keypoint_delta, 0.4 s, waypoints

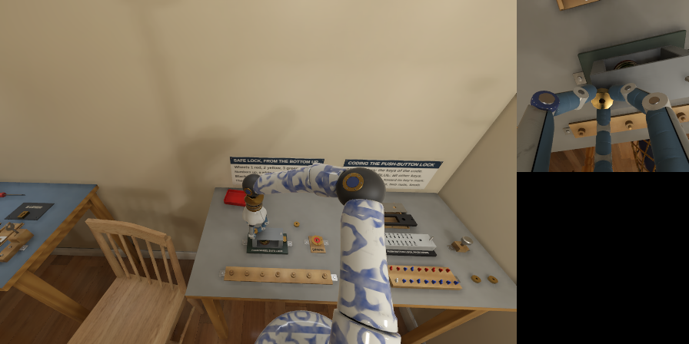R -14 717 494, 1 100 1, 72 0 -70, 18, tips 0 -17 146, 13 9 146, -16 10 146. Base. Camera 805, 0 64 77, 100 0 0

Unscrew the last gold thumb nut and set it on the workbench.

R500498499496500504503500496t500498500i503501500m497502500 B500500500
